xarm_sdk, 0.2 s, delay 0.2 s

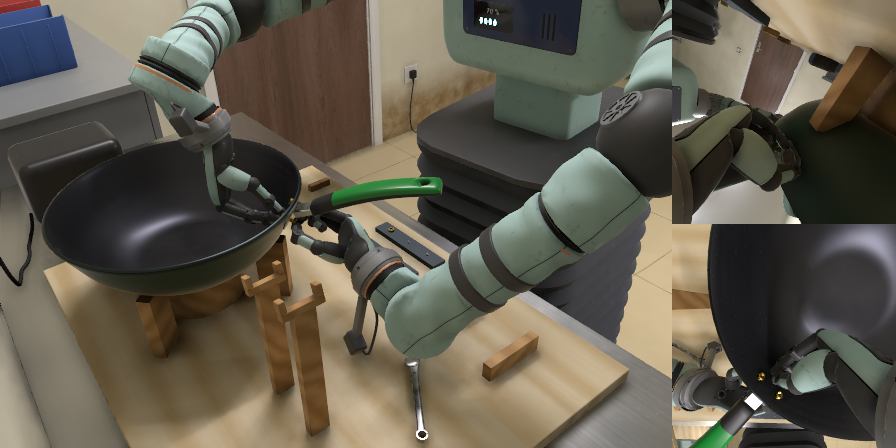R 498 -48 1006, -51 72 -46, 30 -36 -88, 0, tips 12 38 103, 18 44 105, 4 44 105. L 484 -34 995, 55 -76 36, 82 58 -2, 0, tips 15 -29 90, 16 -46 92, 6 -37 61. Base. Camera 831 484 1397, -52 -65 -56, -75 66 -7
right.set_servo_cartesian([497.7, -48.0, 1005.5, -117.7, -1.8, 36.3])
right.set_gripper_position(0)
right.move_thumb(11.7, 37.8, 103.3)
right.move_index(18.0, 44.2, 105.3)
right.move_middle(3.6, 43.8, 105.1)
left.set_servo_cartesian([484.3, -33.7, 995.2, -2.8, 69.2, -57.3])
left.set_gripper_position(0)
left.move_thumb(15.1, -28.9, 90.2)
left.move_index(15.9, -46.2, 91.6)
left.move_middle(5.7, -36.6, 61.2)
base.move(0.0, 0.0, 0.0)

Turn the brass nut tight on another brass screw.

right.set_servo_cartesian([496.2, -46.0, 1004.2, -117.8, -1.8, 36.4])
right.move_thumb(13.3, 41.3, 102.3)
right.move_index(17.3, 40.6, 104.1)
right.move_middle(3.7, 42.6, 104.5)
left.set_servo_cartesian([483.5, -33.5, 994.9, 49.5, 43.9, 4.9])
left.move_thumb(15.4, -35.1, 88.1)
left.move_index(16.9, -38.6, 88.1)
left.move_middle(5.7, -36.6, 56.9)
